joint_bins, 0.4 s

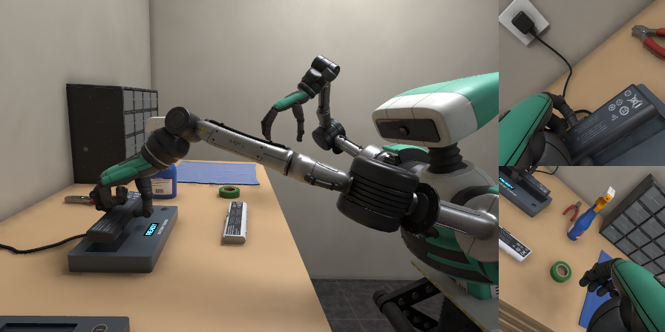R joints 138 59 -64 114 -88 108 -127, 469 -212 179, 0 0 -100, 100 0 0, 74, tips 15 2 125, 21 91 125, 4 92 125, -12 92 122, -27 94 108. L joints 126 5 -90 30 77 -64 28, 821 89 47, 11 0 -99, -99 -1 -11, 24, tips 17 -20 107, 17 -72 107, 6 -45 63, -10 -43 56, -22 -42 51. Torso joints 85. Camera 611 629 278, -5 -97 -22, -100 5 5

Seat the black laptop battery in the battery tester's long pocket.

128 128 128 128 128 128 128 198 128 128 128 128 128 128 128 128 128 128 128 128 128 128 128 124 125 130 122 130 127 120 23 128 128 128 128 128 128 128 128 128 128 128 128 128 128 128 128
